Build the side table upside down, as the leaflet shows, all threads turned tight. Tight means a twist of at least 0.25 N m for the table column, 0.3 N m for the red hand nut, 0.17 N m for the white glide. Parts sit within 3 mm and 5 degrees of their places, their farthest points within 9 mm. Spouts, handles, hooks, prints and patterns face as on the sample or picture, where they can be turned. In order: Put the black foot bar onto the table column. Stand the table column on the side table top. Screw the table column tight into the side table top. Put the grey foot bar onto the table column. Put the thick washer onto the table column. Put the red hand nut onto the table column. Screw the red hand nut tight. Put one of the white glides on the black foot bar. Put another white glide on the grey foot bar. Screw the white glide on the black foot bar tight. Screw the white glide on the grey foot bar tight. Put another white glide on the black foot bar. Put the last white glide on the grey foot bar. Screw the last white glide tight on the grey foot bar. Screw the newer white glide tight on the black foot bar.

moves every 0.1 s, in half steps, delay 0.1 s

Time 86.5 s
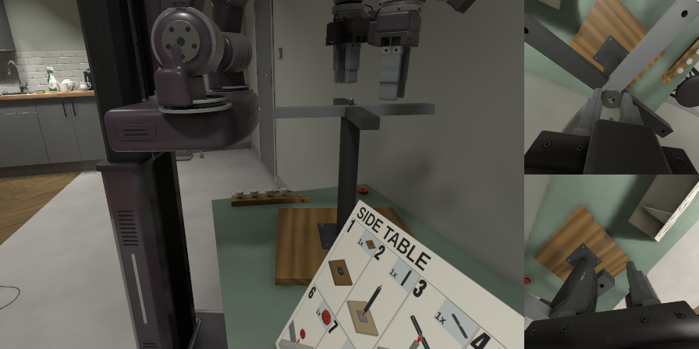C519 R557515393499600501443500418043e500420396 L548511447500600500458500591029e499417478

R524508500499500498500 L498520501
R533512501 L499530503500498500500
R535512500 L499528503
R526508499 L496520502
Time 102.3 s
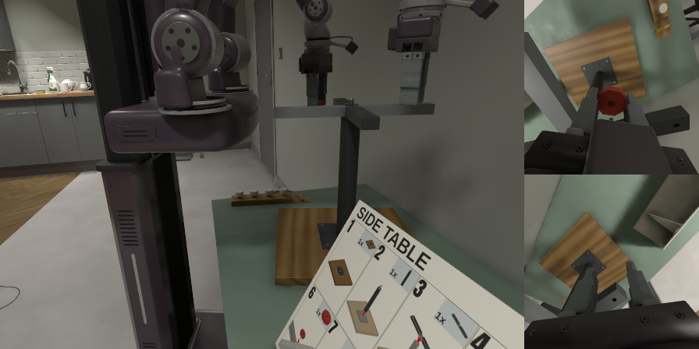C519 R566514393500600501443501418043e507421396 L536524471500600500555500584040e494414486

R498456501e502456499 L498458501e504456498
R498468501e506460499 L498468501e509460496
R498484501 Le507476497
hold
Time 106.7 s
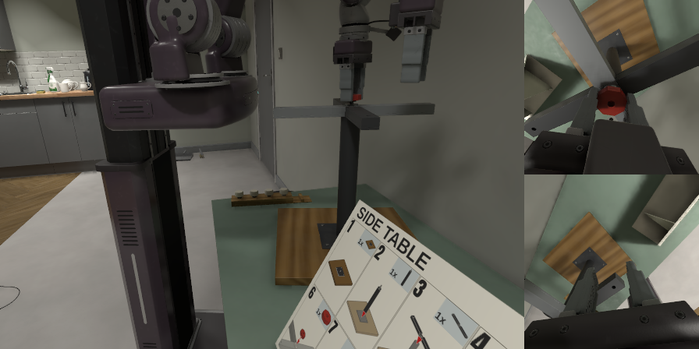C519 R566508393500600501443501418043e508414396 L553522449501600500569500573040e512415472

hold
hold
hold
hold
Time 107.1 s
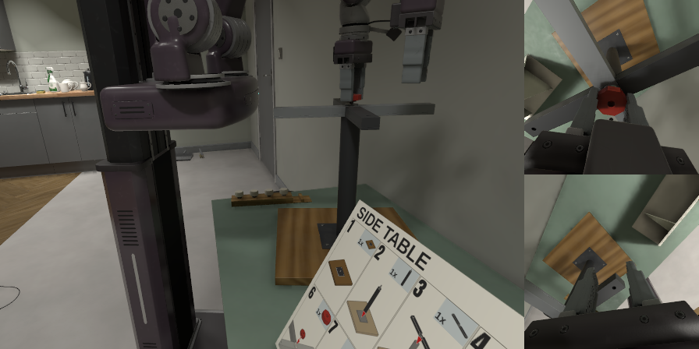C519 R566508393500600501443501418043e508414396 L553522449501600500569500573040e511414472

hold
L496500502500550500500
L496500502500598500500
L498500501502618499500
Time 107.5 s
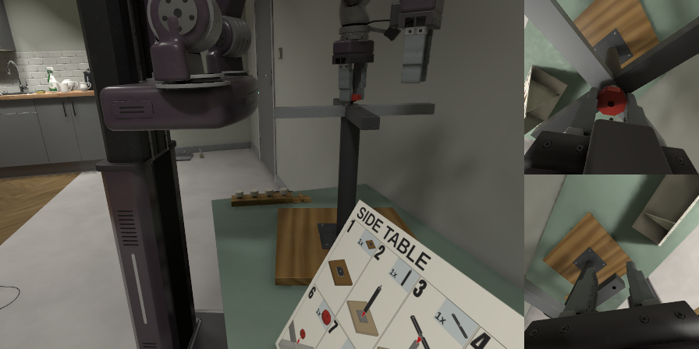C519 R566508393500600501443501418043e508414396 L553522449500600500589500545040e511414473

L498500501502622499500
L498500501502622499500
L498500501501620497500
L498500501501622497500
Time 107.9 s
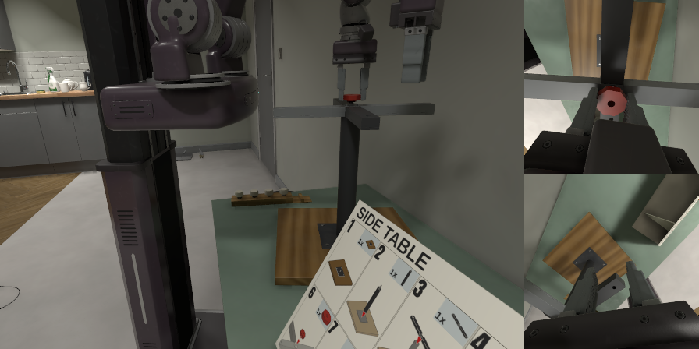C519 R566508393500600501443501418043e508414396 L553522449500600500595500469040e511415472

L498500501501620497500
L498500501501620497500
L498500501500622496500
L498500501500620496500
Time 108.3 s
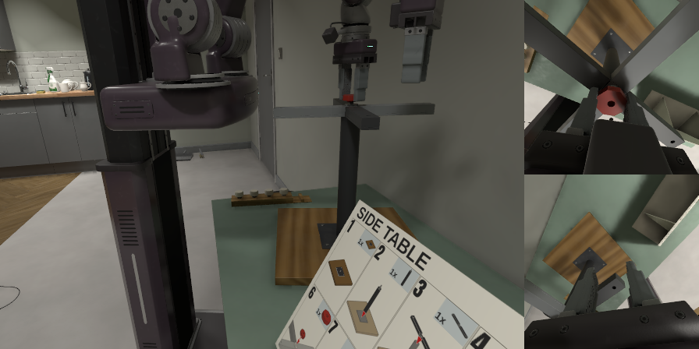C519 R566508393500600501443501418043e508414396 L553522449499600500525500403040e512415472

L497500499501622497500
L497500499501620497500
L498500501499620498500
L498500501501620497500
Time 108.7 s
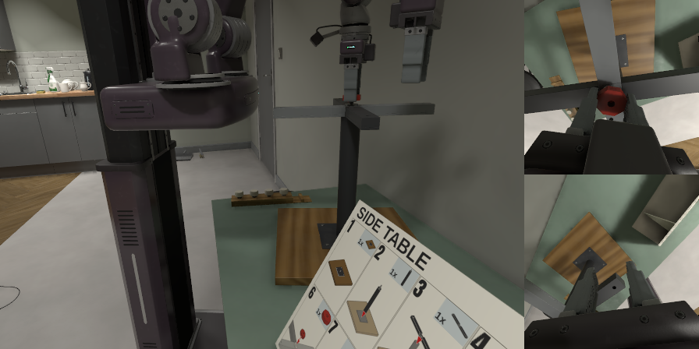C519 R566508393500600501443501418043e508414396 L553522449499600500440500420040e512415472

L497500499501620497500
L498500501499620498500
L496500502499620498500
L496500500501620497500
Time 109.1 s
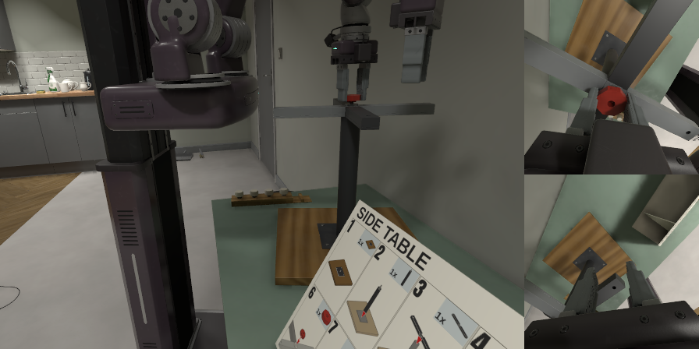C519 R566508393500600501443501418043e508414396 L553522449499600500400499496040e512415472

L497500499501620497500
L498500501499622498500
L496500502498622496500
L498500501498622496500
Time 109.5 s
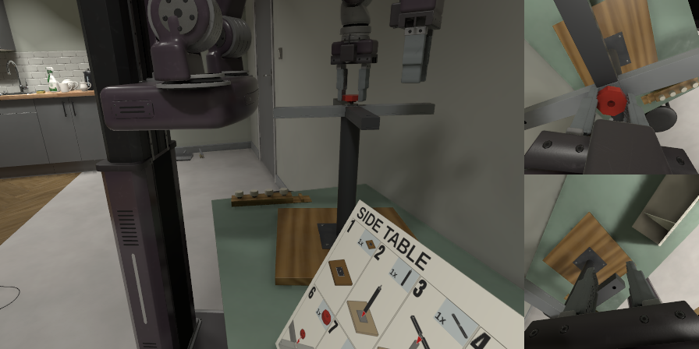C519 R566508393500600501443501418043e508413396 L553522449499600501434499575040e512415472

L498500501499622498500
L498500501499622498500
L498500501499610498500
L498500501499570498500
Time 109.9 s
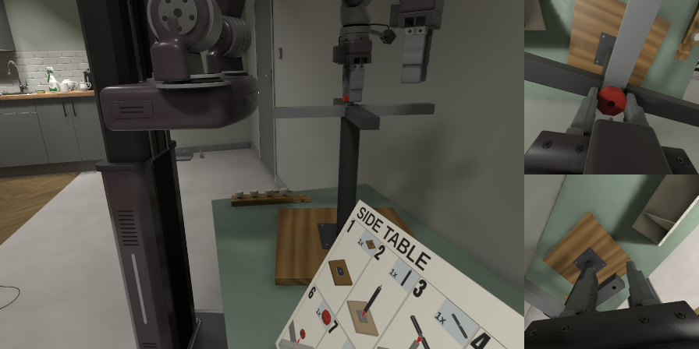C519 R566508393500600501443501418043e508414396 L553522449500600501515499599040e512415472

L498500501499526498512
hold
hold
hold
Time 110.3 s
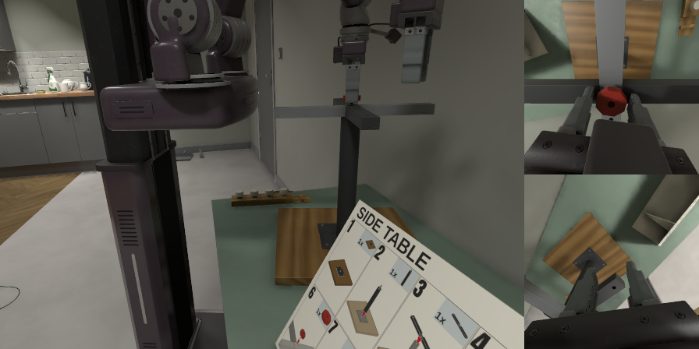C519 R566508393500600501443501418043e508414396 L553522449500600500526500597052e511415472

L498498501499492498500
L498498501497454499500
L498498501498412501500
L498498501498388501500
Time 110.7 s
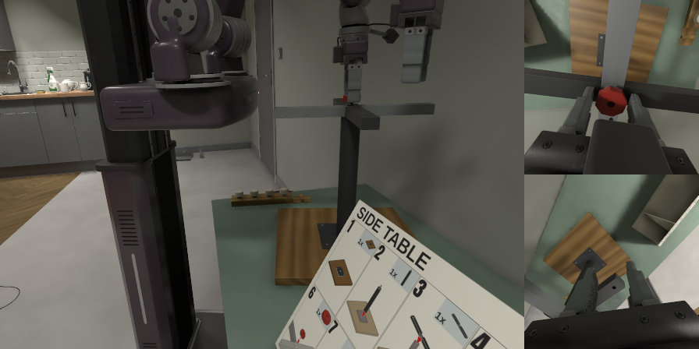C519 R566508393500600501443501418043e508414396 L553522449500600500494500600052e511415473

L498498501500384500500
L498498501500384500500
L497498499498386501500
L497498499498386501500
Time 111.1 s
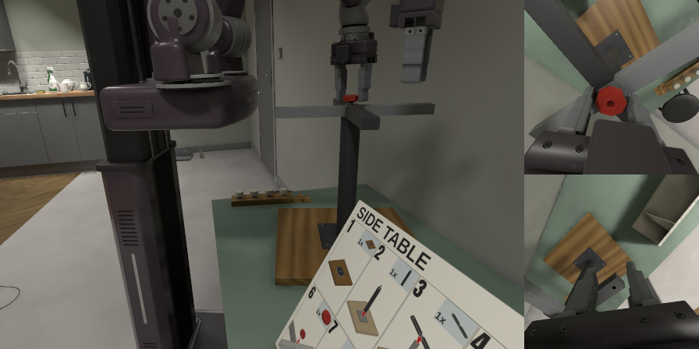C519 R566508393500600501443501418043e508414396 L553522449501600500421501562052e511415472

L498498501499384503500
L498500501499384503500
L498500501500384500500
L498498501500386500500
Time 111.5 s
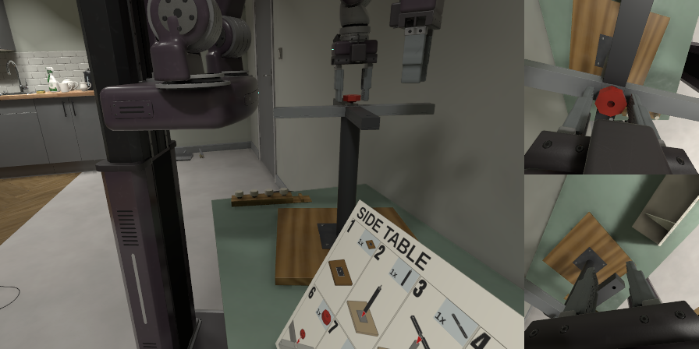C519 R566508393500600501443501418043e508414396 L553522449500600500402500482052e511415472

L498498501498384501500
L498498501498384501500
L496498502498384501500
L498498501498386501500
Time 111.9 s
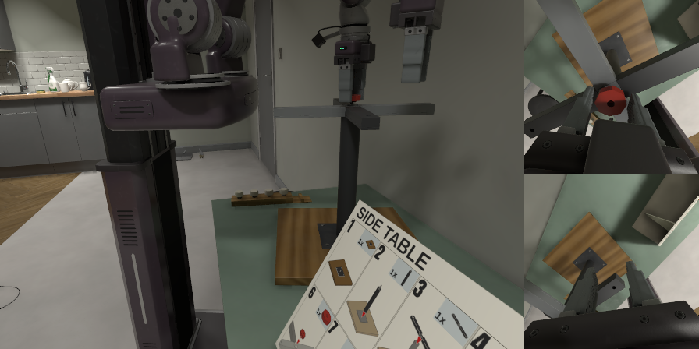C519 R566508393500600501443501418043e508414396 L553522449500600500449500414052e511415472

L498500501498386501500
L498500501500386500500
L498498501500386500500
L498498501498386501500
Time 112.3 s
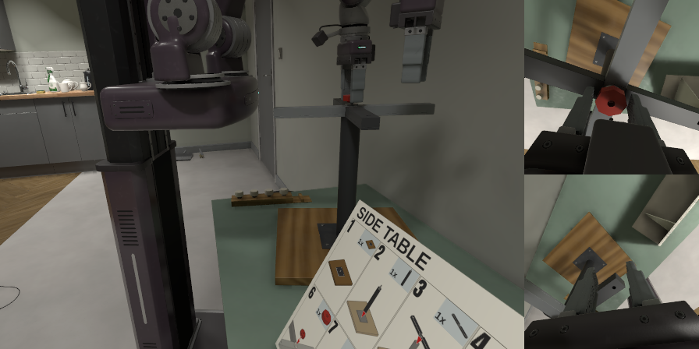C519 R566508393500600501443501418043e508414396 L553522449501600500530500405052e511415472

L498498501498384501500
L498498501498384501500
L498498501498386501500
L498498501498386501500
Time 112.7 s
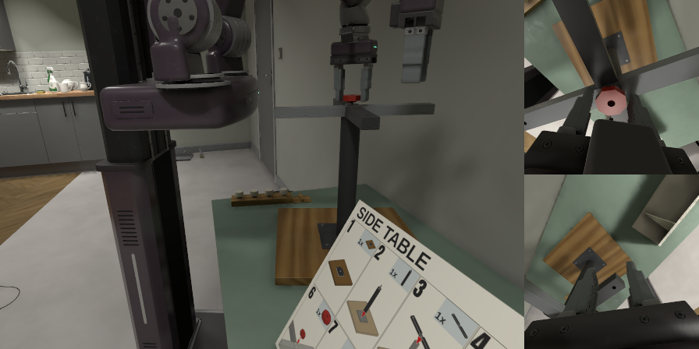C519 R566508393500600501443501418043e508414396 L553522449500600500592500460052e511415472

L498498501500386500500
L498498501500386500500
L496500502498394501500
L496500502498434501500
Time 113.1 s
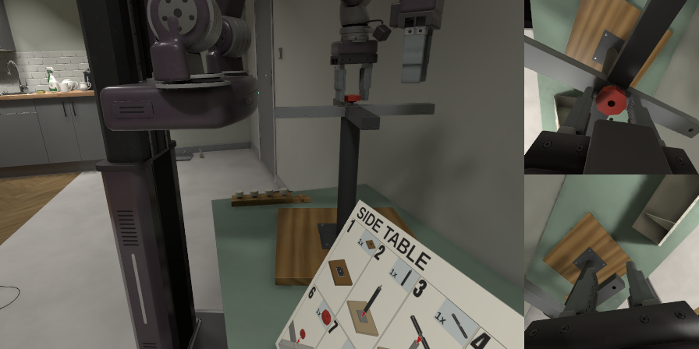C519 R566508393500600501443501418043e508414396 L553522449500600500592500539052e511415472

L498498501500474500500
hold
hold
hold
hold
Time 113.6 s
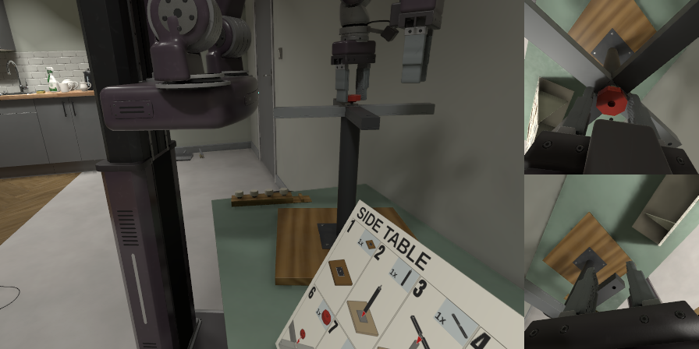C519 R566508393500600501443501418043e508414396 L553522449500600500587500550052e511415472

hold
L497500503
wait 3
L498498501500500500484
hold
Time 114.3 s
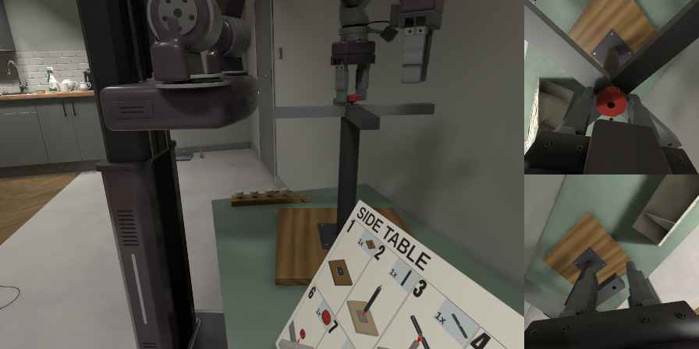C519 R566508393500600501443501418043e508414396 L553522449500600500587500550052e511415473

hold
hold
L498498501499524498500
L498498501499570498500
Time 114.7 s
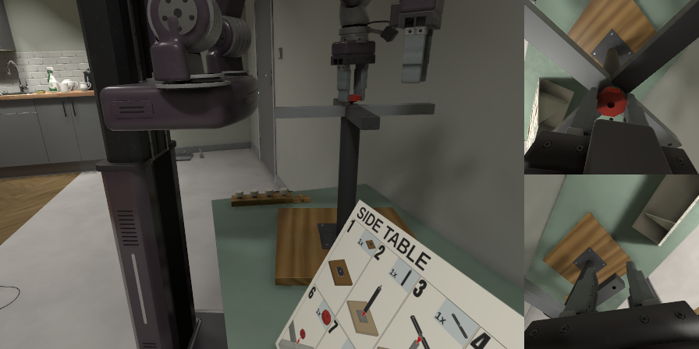C519 R566508393500600501443501418043e508414396 L553522449500600500590500544040e511415473

L500498500502602499500
L500498500501612497500
L500498500501614497500
L500498500501616497500
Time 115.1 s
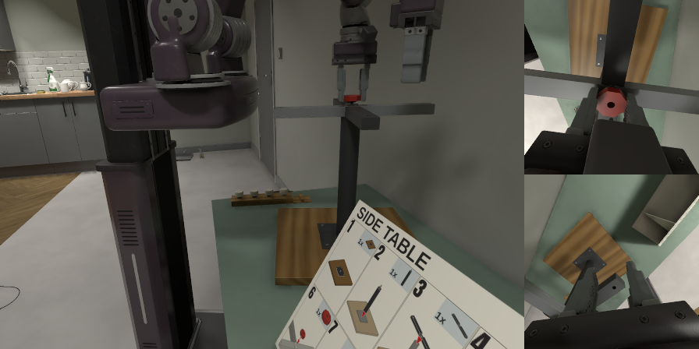C519 R566508393500600501443501418043e508414396 L553522449500600500594500467040e512415473

L500498500501616497500
L499498498501614497500
L499498498501616497500
L499498498499614498500
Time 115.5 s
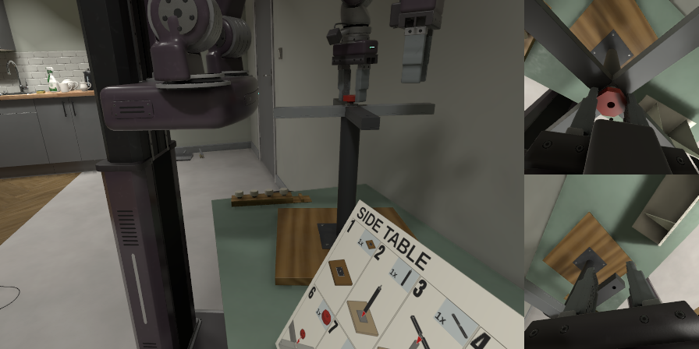C519 R566508393500600501443501418043e508414396 L554522449500600500537500407040e512415472

L497498499499614498500
L497498499499614498500
L497498499499612498500
L497498499501614497500
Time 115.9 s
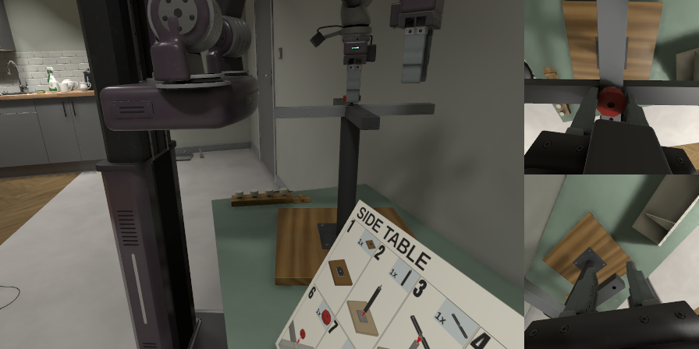C519 R566508393500600501443501418043e508414396 L554522449500600500457500410040e512415472

L497498499501616497500
L497498499499616498500
L497498499499616498500
L497498499501614497500
